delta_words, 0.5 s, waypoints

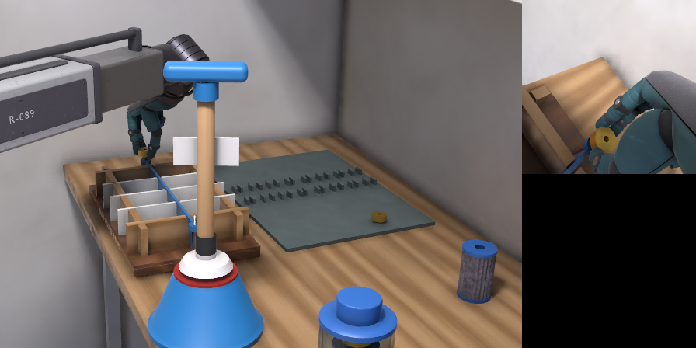R -213 588 1603, 0 100 0, -67 0 74, 20, tips 15 29 122, 24 63 123, 7 64 123, -8 29 64, -17 31 57. Base. Camera 683, 1 37 93, 100 -2 0

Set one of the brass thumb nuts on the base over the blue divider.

R down 2 away 1 close 15t501514496i498492498m499493497r500500499l501500501 B500500500
